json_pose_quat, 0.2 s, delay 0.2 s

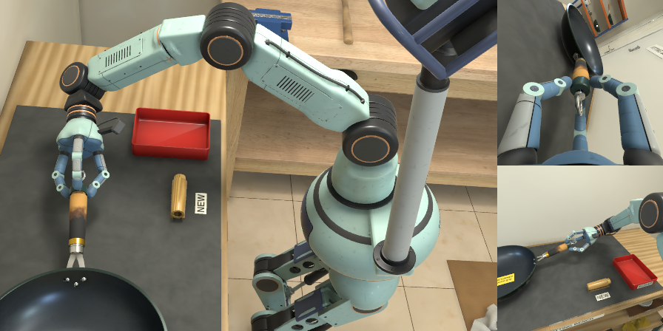R 553 201 128, -15 95 -25, 84 26 48, 31, tips 0 -23 147, 21 13 146, -19 11 147. Base. Camera 312 1032 1102, -7 -70 -72, -99 -4 13
{"arm": {"position": [0.553, 0.201, 0.128], "rotation": [0.348, -0.342, -0.714, -0.501], "gripper": 0.031, "thumb": [0.000, -0.023, 0.147], "index": [0.021, 0.013, 0.146], "middle": [-0.019, 0.011, 0.147]}, "base": [0.000, 0.000, 0.000]}

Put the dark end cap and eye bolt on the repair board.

{"arm": {"position": [0.555, 0.188, 0.132], "rotation": [0.349, -0.343, -0.714, -0.501], "gripper": 0.014, "thumb": [0.000, -0.014, 0.143], "index": [0.012, 0.007, 0.142], "middle": [-0.007, 0.004, 0.142]}}
